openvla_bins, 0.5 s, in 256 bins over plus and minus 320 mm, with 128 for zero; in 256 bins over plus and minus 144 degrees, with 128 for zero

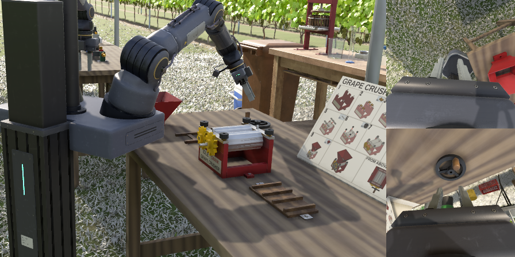R 230 -126 1959, 46 88 15, 18 -26 95, 37. L -443 -248 2020, -4 96 27, 99 7 -12, 32. Base. Camera 519, 4 -96 -27

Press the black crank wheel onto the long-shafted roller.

132 137 129 128 134 130 86 128 128 128 128 128 128 74 128 128 128
